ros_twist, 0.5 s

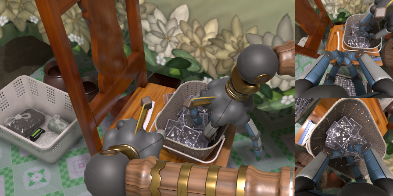R 492 -63 532, 31 -14 -94, -6 -99 13, 20, tips 0 -12 179, 30 0 179, 0 27 179, -140 0 160. L 602 102 596, 17 -78 -60, -73 -51 45, 4, tips 0 11 179, 12 -1 179, 0 -13 179, -11 -1 179. Camera 339 608 1263, 33 -65 -68, -90 -44 -1

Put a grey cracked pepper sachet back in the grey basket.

right_twist: {linear: {x: 0.002, y: 0.001, z: -0.003}, angular: {x: 0.03, y: 0.13, z: 0.00}}
right_gripper: {position: 0.020}
right_thumb: {thumb_x: 0.000, thumb_y: 0.000, thumb_z: 0.000}
right_index: {index_x: 0.000, index_y: 0.000, index_z: 0.000}
right_middle: {middle_x: 0.000, middle_y: 0.000, middle_z: 0.000}
right_ring: {ring_x: 0.000, ring_y: 0.000, ring_z: 0.000}
left_twist: {linear: {x: 0.000, y: 0.000, z: 0.000}, angular: {x: 0.00, y: 0.00, z: 0.00}}
left_gripper: {position: 0.000}
left_thumb: {thumb_x: 0.000, thumb_y: 0.000, thumb_z: 0.000}
left_index: {index_x: 0.000, index_y: 0.000, index_z: 0.000}
left_middle: {middle_x: 0.000, middle_y: 0.000, middle_z: 0.000}
left_ring: {ring_x: 0.000, ring_y: 0.000, ring_z: 0.000}
